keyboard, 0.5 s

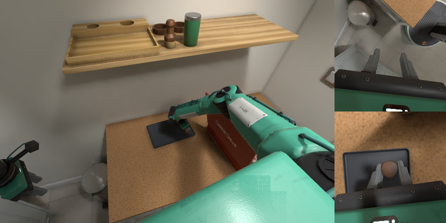R 132 852 623, 42 88 21, 44 0 -90, 31. L -421 549 160, 9 99 8, 70 -1 -72, 44. Base. Head -24 48. Camera 917, 0 75 67, 100 0 0

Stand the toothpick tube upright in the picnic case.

R> a1 r27 w5 x10
